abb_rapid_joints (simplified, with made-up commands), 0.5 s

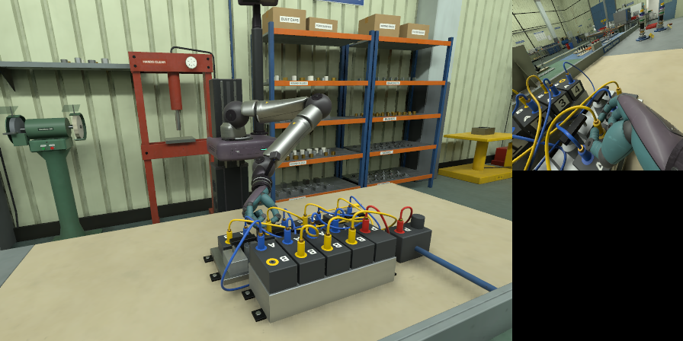R joints -47 86 -57 115 5 -35 140, 600 -84 887, 77 20 -61, 26 -97 0, 5, tips 23 35 106, 18 64 108, 7 45 62, -10 43 55, -22 42 51. Torso joints 745. Base. Camera 1195 -350 1212, -90 35 -25, 37 93 -3
MoveAbsJ [-47.5,85.6,-56.5,114.7,5.3,-34.8,139.5], v10, fine, tool0;
g_MoveTo 4.7;
Set_thumb [22.5,34.9,106.0];
Set_index [17.5,64.3,108.0];
Set_middle [6.6,45.0,62.0];
Set_ring [-9.9,43.0,55.5];
Set_little [-22.1,42.0,50.8];
Set_torso [745.1];
Set_base [0.0,0.0,0.0];

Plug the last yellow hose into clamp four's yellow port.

MoveAbsJ [-51.2,88.8,-59.8,115.1,10.1,-32.3,136.7], v40, fine, tool0;
g_MoveTo 8.1;
Set_thumb [18.3,30.4,105.9];
Set_index [17.5,63.3,108.0];
Set_middle [6.6,44.0,70.9];
Set_ring [-9.8,38.7,61.8];
Set_little [-21.1,39.6,55.0];
Set_base [-0.1,0.2,0.0];
